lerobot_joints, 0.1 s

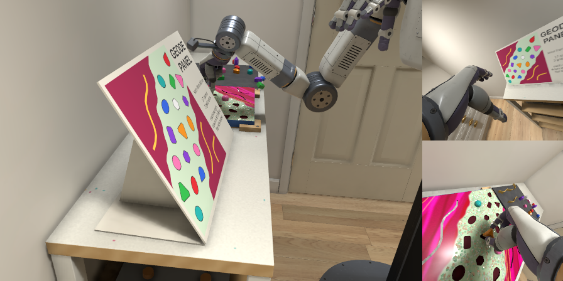R joints 13 15 17 109 -27 -109 57, 444 -496 905, 0 -3 -100, 2 -100 3, 11, tips 15 30 124, 15 66 125, 7 45 63, -10 42 56, -22 42 51. L joints 125 17 -97 143 -113 99 -54, 382 22 1162, 34 0 -94, -94 -2 -34, 96, tips 15 12 123, 21 -106 124, 4 -106 125, -13 -107 122, -28 -104 102. Torso joints 740. Base. Camera 832 470 1257, -34 -82 -45, -93 37 2
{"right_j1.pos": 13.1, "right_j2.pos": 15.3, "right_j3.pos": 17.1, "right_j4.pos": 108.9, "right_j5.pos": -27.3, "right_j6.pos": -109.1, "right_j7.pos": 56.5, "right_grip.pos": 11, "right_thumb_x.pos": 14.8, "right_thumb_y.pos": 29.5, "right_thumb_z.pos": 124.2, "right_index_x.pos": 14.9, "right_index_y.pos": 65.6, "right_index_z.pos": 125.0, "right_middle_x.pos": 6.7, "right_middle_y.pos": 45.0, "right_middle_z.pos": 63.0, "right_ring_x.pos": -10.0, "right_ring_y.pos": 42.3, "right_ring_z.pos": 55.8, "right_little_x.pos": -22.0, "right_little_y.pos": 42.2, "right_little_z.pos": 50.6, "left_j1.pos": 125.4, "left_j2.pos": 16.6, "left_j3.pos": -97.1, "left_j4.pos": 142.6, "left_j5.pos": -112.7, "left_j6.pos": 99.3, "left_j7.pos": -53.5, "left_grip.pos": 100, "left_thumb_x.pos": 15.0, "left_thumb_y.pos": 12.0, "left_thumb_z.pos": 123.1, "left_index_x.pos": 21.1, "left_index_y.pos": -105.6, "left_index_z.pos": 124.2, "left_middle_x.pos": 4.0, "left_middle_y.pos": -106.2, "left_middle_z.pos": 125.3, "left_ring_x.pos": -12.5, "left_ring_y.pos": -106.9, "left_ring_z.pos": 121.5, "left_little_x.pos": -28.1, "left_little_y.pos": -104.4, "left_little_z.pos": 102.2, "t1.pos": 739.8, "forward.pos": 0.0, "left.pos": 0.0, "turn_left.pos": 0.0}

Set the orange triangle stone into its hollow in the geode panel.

{"right_j1.pos": 12.9, "right_j2.pos": 15.1, "right_j3.pos": 17.1, "right_j4.pos": 108.3, "right_j5.pos": -27.3, "right_j6.pos": -108.4, "right_j7.pos": 56.9, "right_grip.pos": 0, "right_thumb_x.pos": 15.4, "right_thumb_y.pos": 40.5, "right_thumb_z.pos": 121.3, "right_index_x.pos": 16.8, "right_index_y.pos": 55.6, "right_index_z.pos": 122.4, "right_middle_x.pos": 6.6, "right_middle_y.pos": 45.0, "right_middle_z.pos": 62.9, "right_ring_x.pos": -10.1, "right_ring_y.pos": 42.5, "right_ring_z.pos": 55.7, "right_little_x.pos": -21.6, "right_little_y.pos": 42.2, "right_little_z.pos": 50.5, "left_j1.pos": 125.4, "left_j2.pos": 16.7, "left_j3.pos": -97.1, "left_j4.pos": 142.7, "left_j5.pos": -112.8, "left_j6.pos": 99.2, "left_j7.pos": -53.6, "left_grip.pos": 100, "left_thumb_x.pos": 15.0, "left_thumb_y.pos": 12.0, "left_thumb_z.pos": 123.1, "left_index_x.pos": 21.1, "left_index_y.pos": -105.6, "left_index_z.pos": 124.2, "left_middle_x.pos": 4.0, "left_middle_y.pos": -106.2, "left_middle_z.pos": 125.3, "left_ring_x.pos": -12.6, "left_ring_y.pos": -106.9, "left_ring_z.pos": 121.5, "left_little_x.pos": -28.2, "left_little_y.pos": -104.4, "left_little_z.pos": 102.2, "t1.pos": 739.9, "forward.pos": 0.0, "left.pos": 0.0, "turn_left.pos": 0.0}
